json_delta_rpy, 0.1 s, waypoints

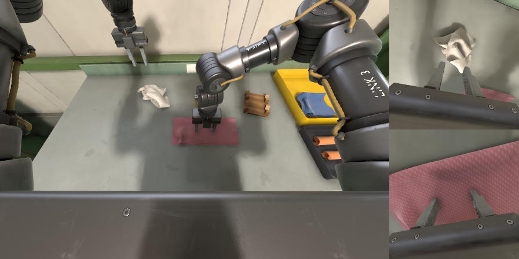R 434 -46 14, 1 0 -100, 0 -100 0, 65. L 663 236 192, 0 0 -100, 10 -99 0, 37. Base. Head 0 58. Camera 119 0 513, 53 0 -85, 0 -100 0

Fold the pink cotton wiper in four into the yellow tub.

{"right": {"position": {"x": 0.0, "y": -0.1, "z": -1.5}, "rotation": {"roll": 0.0, "pitch": 0.6, "yaw": -0.5}}, "left": {"position": {"x": 0.5, "y": -0.5, "z": -0.4}, "rotation": {"roll": 0.3, "pitch": 0.4, "yaw": 0.3}}, "base": {"forward": -0.5, "left": 0.0, "turn_left": -0.1}, "head": {"pan": -0.5, "tilt": -0.1}}
